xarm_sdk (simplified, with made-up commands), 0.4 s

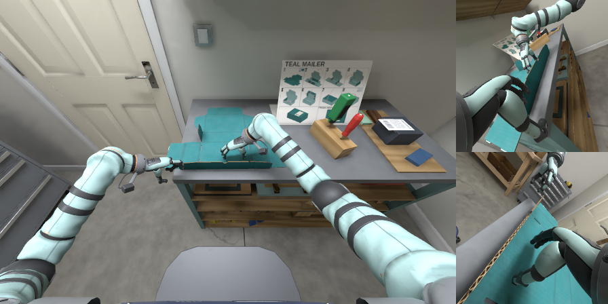R 509 -25 26, 1 0 -100, 6 100 0, 68, tips 12 -1 104, 18 80 105, 3 80 105. L 405 199 52, -3 -30 -95, -61 76 -22, 39, tips 12 -4 96, 12 -75 97, 5 -37 63. Base. Head 0 46. Camera 117 1 544, 63 0 -78, 0 -100 0
right.set_servo_cartesian([508.9, -24.9, 25.8, -179.9, 0.5, 176.3])
right.set_gripper_position(719)
right.move_thumb(12.5, -1.1, 104.3)
right.move_index(17.7, 79.7, 105.1)
right.move_middle(3.2, 79.8, 104.9)
left.set_servo_cartesian([405.0, 199.3, 52.4, -167.1, -11.7, -143.7])
left.set_gripper_position(412)
left.move_thumb(12.3, -3.9, 96.2)
left.move_index(12.3, -74.6, 97.2)
left.move_middle(5.2, -36.5, 62.5)
base.move(0.0, 0.0, 0.0)
head.move(0.1, 46.0)

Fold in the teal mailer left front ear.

right.set_servo_cartesian([484.5, -25.1, 9.4, -179.8, 0.0, 179.0])
right.set_gripper_position(723)
right.move_thumb(12.6, -1.2, 104.4)
right.move_index(17.6, 79.4, 105.1)
right.move_middle(3.3, 80.0, 105.0)
left.set_servo_cartesian([407.5, 199.6, 40.2, -166.7, -11.8, -143.8])
left.set_gripper_position(416)
left.move_thumb(11.9, -3.3, 97.0)
left.move_middle(5.2, -36.5, 62.8)
base.move(-0.1, 0.0, 0.0)
head.move(0.2, 46.0)
